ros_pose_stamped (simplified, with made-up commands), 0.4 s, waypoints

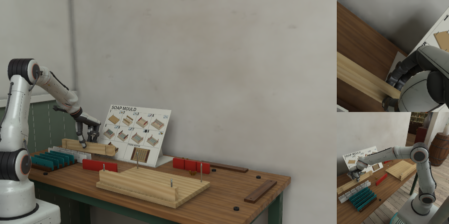R 666 251 78, 0 0 -100, 100 0 0, 18, tips 21 46 176, 33 85 178, 8 85 178, -14 59 81, -31 59 73. Base. Camera -674 -1200 558, 81 56 -16, 56 -83 -2
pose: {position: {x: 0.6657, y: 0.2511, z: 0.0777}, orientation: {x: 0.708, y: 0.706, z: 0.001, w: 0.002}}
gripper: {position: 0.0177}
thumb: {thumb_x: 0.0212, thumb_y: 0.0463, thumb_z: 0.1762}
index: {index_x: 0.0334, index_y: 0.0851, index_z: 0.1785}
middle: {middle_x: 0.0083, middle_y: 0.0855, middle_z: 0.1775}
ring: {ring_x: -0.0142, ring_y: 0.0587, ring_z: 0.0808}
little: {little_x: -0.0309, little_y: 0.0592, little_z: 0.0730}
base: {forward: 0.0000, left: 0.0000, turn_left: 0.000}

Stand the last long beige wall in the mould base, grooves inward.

pose: {position: {x: 0.6658, y: 0.2494, z: 0.0784}, orientation: {x: 0.709, y: 0.705, z: 0.001, w: 0.002}}
gripper: {position: 0.0030}
thumb: {thumb_x: 0.0246, thumb_y: 0.0789, thumb_z: 0.1637}
index: {index_x: 0.0306, index_y: 0.0674, index_z: 0.1713}
middle: {middle_x: 0.0077, middle_y: 0.0711, middle_z: 0.1707}
ring: {ring_x: -0.0149, ring_y: 0.0606, ring_z: 0.0792}
little: {little_x: -0.0305, little_y: 0.0594, little_z: 0.0722}
base: {forward: 0.0000, left: 0.0001, turn_left: 0.000}
